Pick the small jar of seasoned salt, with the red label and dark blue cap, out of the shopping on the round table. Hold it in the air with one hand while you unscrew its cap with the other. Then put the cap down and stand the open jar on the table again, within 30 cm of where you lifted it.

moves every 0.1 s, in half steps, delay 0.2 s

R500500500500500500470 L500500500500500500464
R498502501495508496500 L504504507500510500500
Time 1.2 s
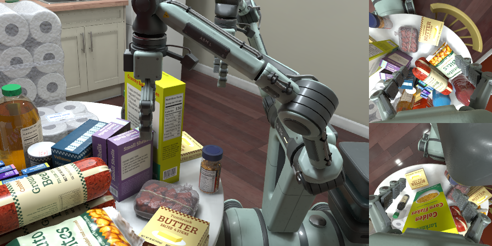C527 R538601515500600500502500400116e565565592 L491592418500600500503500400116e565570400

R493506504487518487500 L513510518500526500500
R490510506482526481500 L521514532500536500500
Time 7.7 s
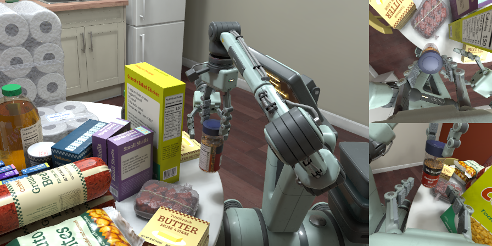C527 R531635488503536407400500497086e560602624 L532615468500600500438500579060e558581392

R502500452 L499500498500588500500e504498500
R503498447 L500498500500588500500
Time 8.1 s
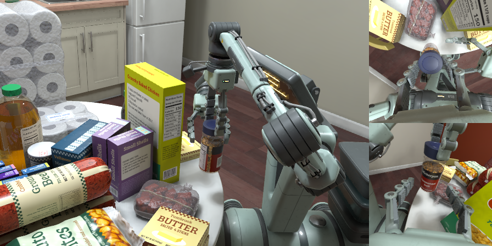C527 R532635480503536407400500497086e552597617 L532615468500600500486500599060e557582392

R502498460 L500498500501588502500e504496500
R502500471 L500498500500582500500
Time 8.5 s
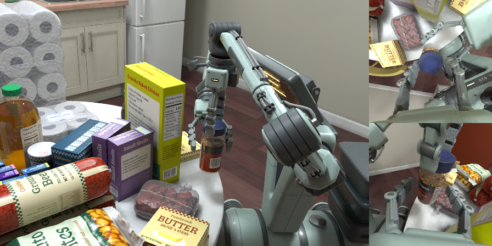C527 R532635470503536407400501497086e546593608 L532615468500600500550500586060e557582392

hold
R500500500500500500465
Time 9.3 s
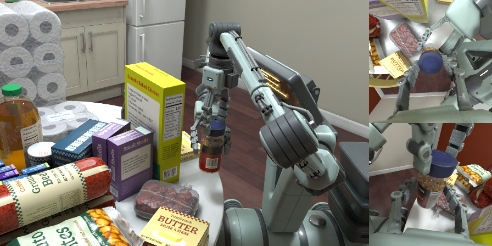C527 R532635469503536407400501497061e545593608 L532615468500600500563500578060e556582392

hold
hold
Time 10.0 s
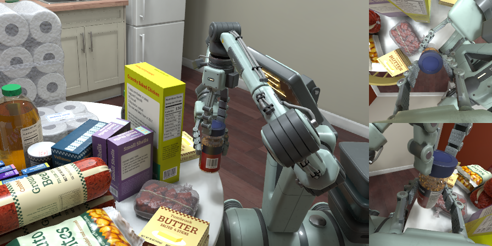C527 R532635469504536407400501496059e545593608 L532615468500600500549500587060e558581392

L500496500500396500500e533474504
L501496502500396500500
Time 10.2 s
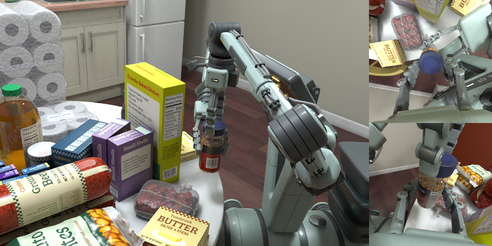C527 R532635469503536407400501497059e545593608 L532615468500600500505500600060e562578392

L501498502500396500500
L501496502500396500500
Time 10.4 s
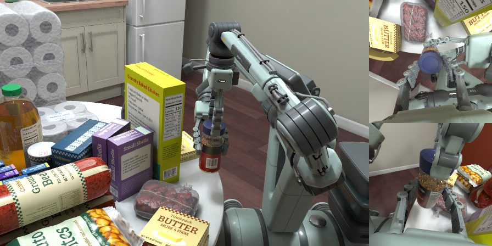C527 R532635469503536407400501497059e545593608 L532615468500600500467500594060e565575393

L501496502500398500500
L501496502500398500500e528480509
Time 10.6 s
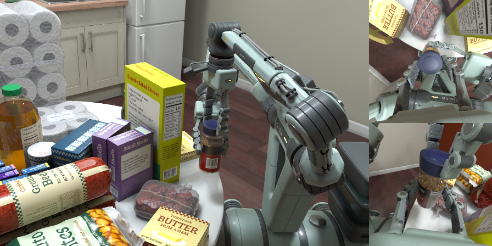C527 R532635469503535406400501497059e545593608 L532615468500600500440500580060e570571394

L500498500500396500500e514492504
L500498500500396500500e502500499
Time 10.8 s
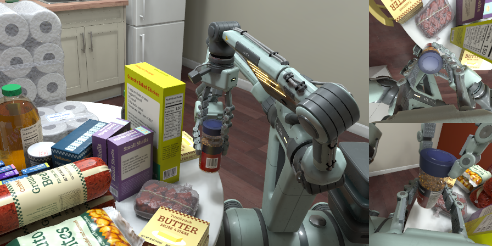C527 R532635469503535406400501497059e545593608 L532615468500600500414500552060e573569395

L501496502500396500500e497502499
L501496502500396500500e500500500
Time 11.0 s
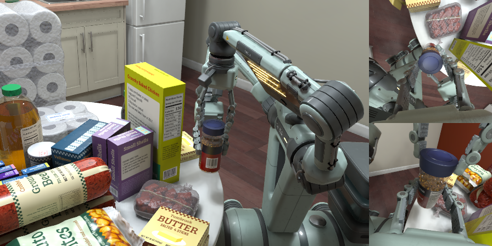C527 R532635469503535406400501497059e545593608 L532615468500600500401500515060e573569395

L499498503500398500500e503498501
L498498501500398500500e503496501
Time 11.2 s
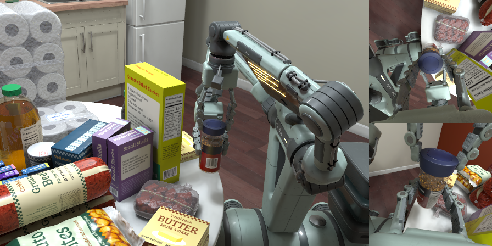C527 R532635469503535406400501497059e545593608 L532615468500600500403500476060e573569396

L498498501500396500500e504496502
R502500499501500502500 L500498500500396500500e503498501
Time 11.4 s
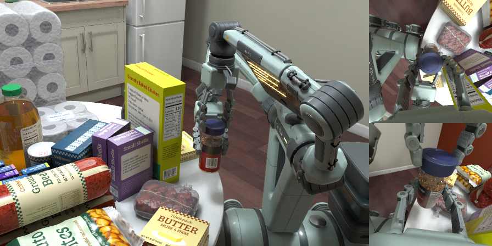C527 R532635469503535406400501497059e545593608 L532615468500600500419500441060e574568396

L501498502500396500500e497500499
L500498500500396500500e497502499
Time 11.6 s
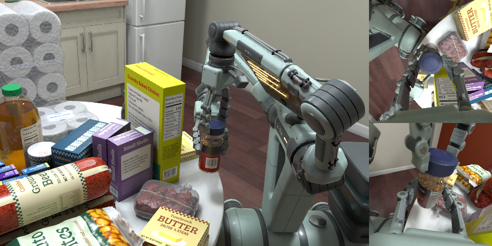C527 R532635469503535406400501498059e545593608 L532615468500600500448500415060e574568396

L498498501500396500500e500500500
L500498500500396500500e501498502
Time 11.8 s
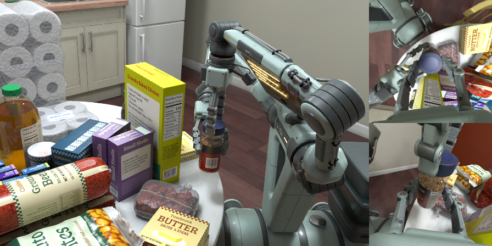C527 R532635469503535406400501498059e545593608 L532615468500600500485500401060e574568396

L500498500500396500500e498500501
L500498500500398500500e496502500
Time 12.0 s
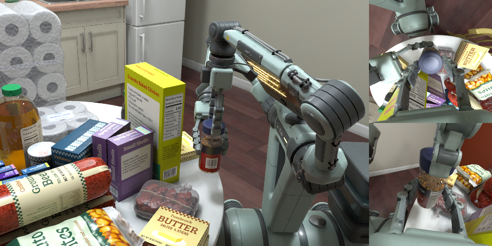C527 R532635469503535406400501498059e545593608 L532614468500600500524500403060e574568396

L498496501500398500500e498500501
L498496501500400500500e499498503
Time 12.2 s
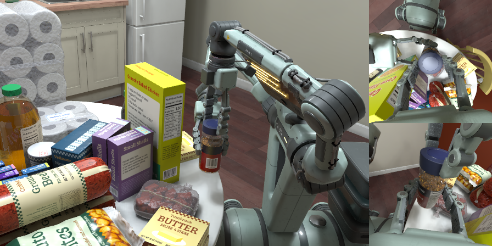C527 R532635469503535407400501497059e545593608 L532614468500600500559500419060e574568396

L500492500500424500500
L500490500500452500500e501498502
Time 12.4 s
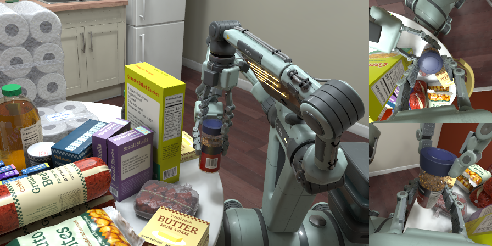C527 R532635469503536407400501497059e545593608 L532614468500600500585500447060e574568396

L500494500500476500500
hold
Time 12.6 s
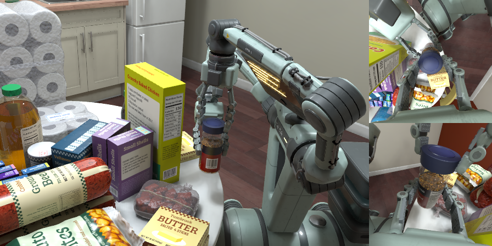C527 R532635469503536407400500497059e545593608 L532613469500600500593500465060e574568397

hold
hold
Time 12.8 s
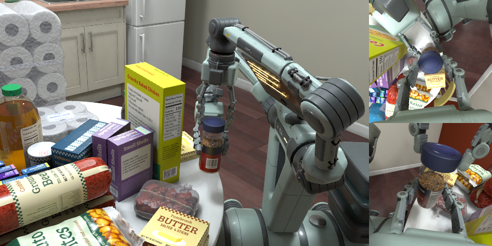C527 R532635469503536407400500497059e545593608 L531613468500600500595500468060e574568396

hold
hold
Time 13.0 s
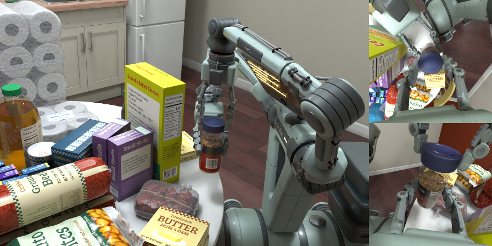C527 R532635469502536407400500497059e545593608 L532613468500600500595500468060e574568396

L502478499
R500498504 L503460501500502500500
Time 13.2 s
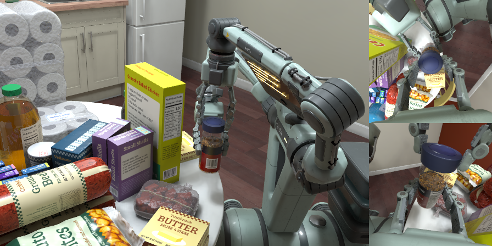C527 R532635469502536407400500497059e545593608 L532613468500600500595500468060e574568396

R496498525 L503462505500516500500
R493498551 L502474508500528500500
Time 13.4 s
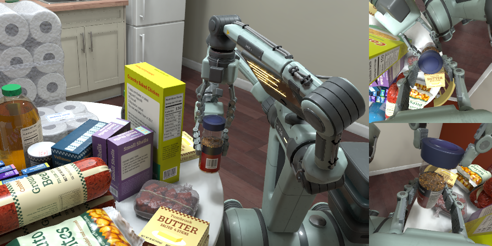C527 R532635469502536407400500497059e545593608 L532609468500600500594500467060e575567398

R489498572 L503488510500534500500
R487500584 L505498513500534500500e482506501
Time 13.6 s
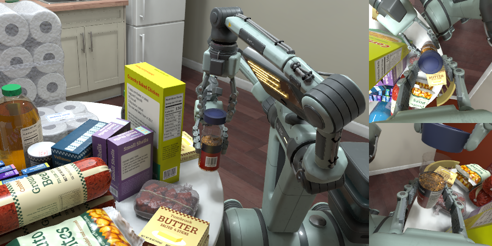C527 R531635475502536407400500498059e549595613 L532606469500600500590500457060e574566398

R488500590e572542567 L505508513500534500500e478508499
R487498589 L505518513500534500500e480510498
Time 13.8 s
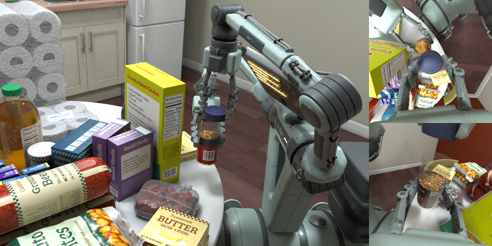C527 R530635484502535407400500498059e555601621 L533605470500600500584500446060e572567399

R491498575 L506540510500534500500
R493500560 L502564508500532500500
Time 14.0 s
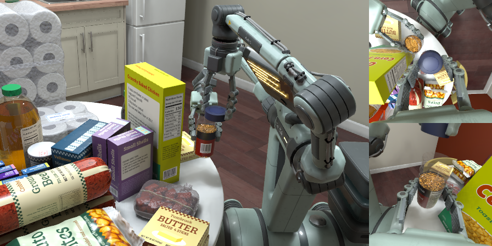C527 R528635494502535406400500498059e564605627 L533607472500600500576500435060e570568398

R496500533 L500580504500522500500
L500588500500512500500e479526480
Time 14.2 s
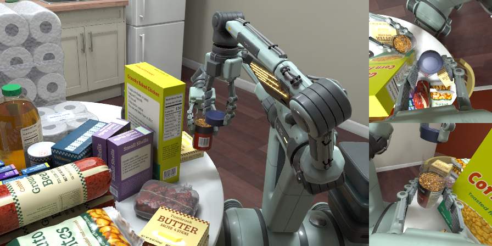C527 R528635501502535406400500498059e569610631 L534614473500600500567500426060e568570397

L501594497500508500500e476530479
L500596500502508499500e476528484
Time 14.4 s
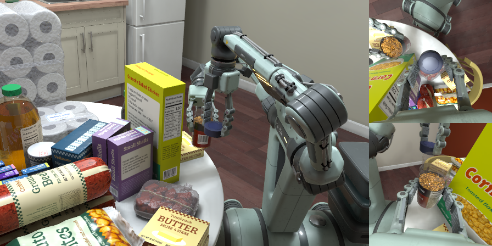C527 R527635502502536407400500497059e570611632 L534624473500600499564500423060e566572395

R501498502 L501596502502508499500e477524488
L500598500500508500500e474524492
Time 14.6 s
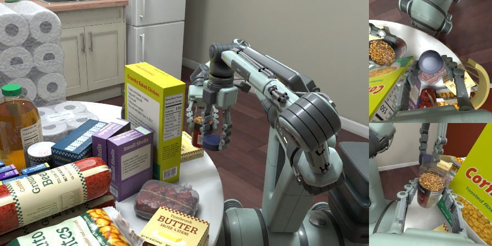C527 R527635502502536407400500497059e570611632 L534634473500600500561500421060e563576393

L502598499500508500500e474524495
L500596500500508500500e471524498
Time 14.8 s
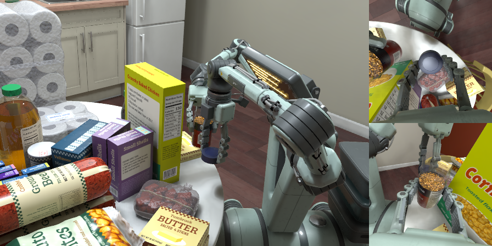C527 R527635502502536407400500497059e570611632 L534645473500600500559499419060e560578393

L500590500e470522501
L500582500501504502500e472520503
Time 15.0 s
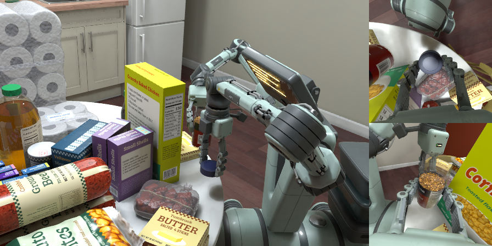C527 R527635502502536407400500497059e570611632 L534659473500600499556499417060e557581393

L502564499e477516504
L502544499
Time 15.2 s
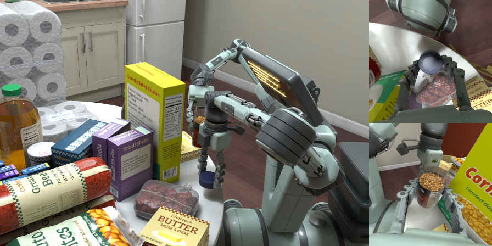C527 R527635502502536407400500497059e570611632 L534666473500600500555500416060e554583393

L500528500
L500518500500500500513
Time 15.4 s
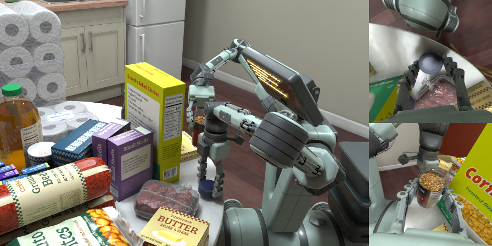C527 R527635502502536407400500497059e570611632 L534672473500600500555500416060e552584394

L500510500
hold
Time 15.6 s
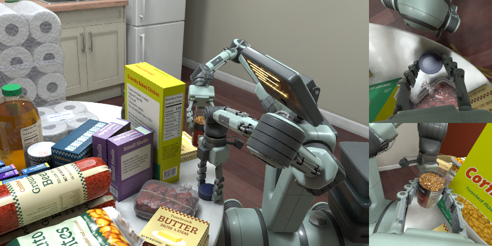C527 R527635502502536407400500497059e570611632 L534673473500600500555500416060e551585394

hold
hold
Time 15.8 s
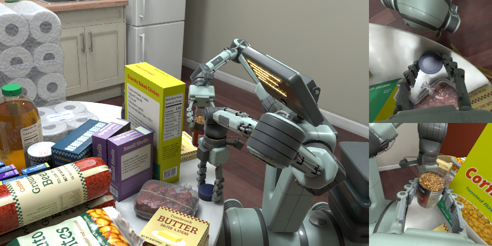C527 R527635502502536407400500497059e570611632 L534673473500600500555500416068e551585394

R500498500
hold
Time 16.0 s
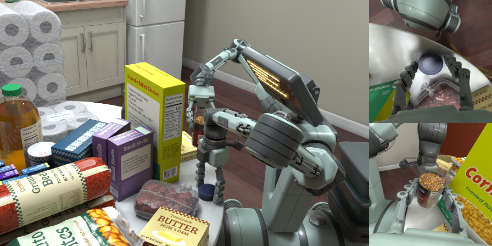C527 R527635502502536407400500497059e570611632 L534674473500600500555500416073e551585394

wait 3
R500520500 L500470500
R500544500 L500440500
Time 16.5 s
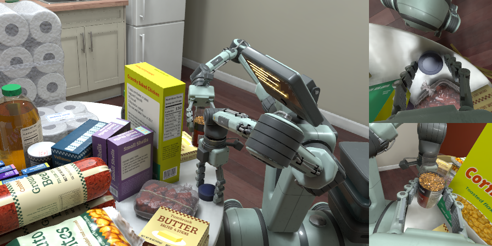C527 R527635502502536407400500497059e570611632 L534673473500600500555500416073e551585394

R501564502 L500416500e529486490
R501576502 L500404500
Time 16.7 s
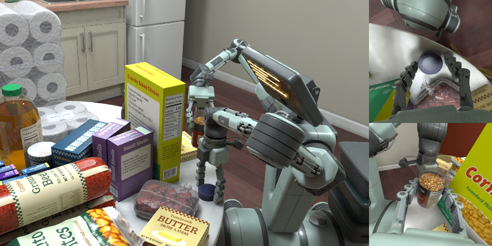C527 R527640502502536407400500497059e569612632 L534667473499600500555500416073e554583393

R500576500 L500396500
R500568500e487516498 L501398502e527476503
